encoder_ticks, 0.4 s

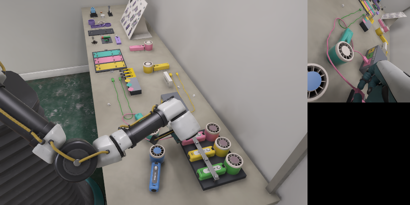R joints 17 44 77 76 -73 -80, 480 -451 71, 24 -8 -97, 44 90 3, 2, tips 18 34 106, 18 58 108, 7 45 63, -10 43 57, -22 42 51. Torso joints 410. Base. Camera 20 -756 729, 55 51 -66, 69 -72 1
2237,2551,2924,2918,1213,1132,2,18,34,106,18,58,108,7,45,63,-10,43,57,-22,42,51,410,0,0,2048

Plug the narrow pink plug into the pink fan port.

2261,2507,2836,2893,1229,1059,0,18,38,104,19,53,105,7,45,63,-10,43,57,-21,42,52,410,0,0,2048
